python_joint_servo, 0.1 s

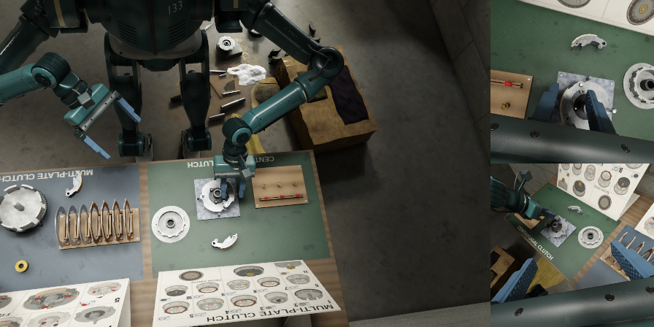R joints 59 46 -35 132 -105 83 21, 418 -95 1108, 47 58 -67, 78 -62 1, 110. L joints 85 49 -99 111 -128 65 70, 528 187 910, 53 -4 -85, -5 -100 1, 40. Torso joints 389. Base. Camera 870 35 2036, -35 17 -92, 13 98 13
right.servo_j([1.034, 0.801, -0.611, 2.311, -1.832, 1.443, 0.361])
right.gripper.move(0.110)
left.servo_j([1.490, 0.851, -1.727, 1.941, -2.225, 1.140, 1.218])
left.gripper.move(0.040)
torso.move(0.389)
base.move(0.000, 0.000, 0.000)

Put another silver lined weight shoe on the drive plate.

left.servo_j([1.487, 0.868, -1.726, 1.878, -2.181, 1.005, 1.009])
